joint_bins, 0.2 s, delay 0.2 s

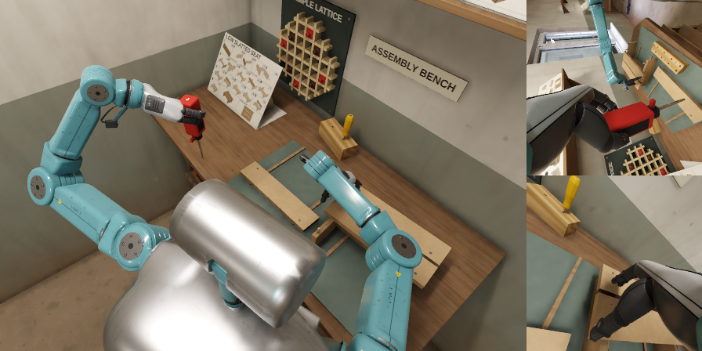R joints 87 -1 -79 70 40 -104 97, 581 -10 150, 0 0 -100, 81 -58 0, 91, tips 15 -7 125, 23 96 127, 6 101 126. L joints 125 95 -66 115 123 -76 -71, 379 377 452, 79 6 -61, -7 100 0, 36, tips 15 -21 124, 24 -72 126, 6 -71 125. Torso joints 314. Base. Camera -51 -135 959, 54 36 -77, 55 -84 0

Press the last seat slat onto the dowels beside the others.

128 128 128 127 128 129 127 241 128 128 128 128 128 128 128 128 128 128 128 128 128 128 128 128 54 128 128 128 128 128 128 128 128 128 128 129 131 149
